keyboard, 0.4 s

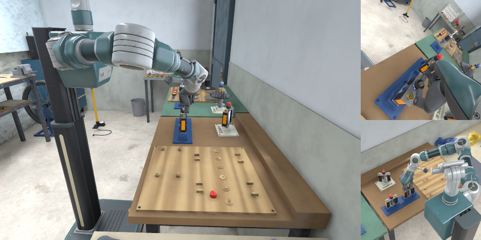R 20 325 879, 1 100 0, -24 0 97, 9, tips 17 30 107, 18 63 108, 7 45 63, -10 43 56, -22 42 50. Base. Camera 440, 0 38 92, 100 -1 0

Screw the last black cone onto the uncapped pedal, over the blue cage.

> d1 s2 e16 x9
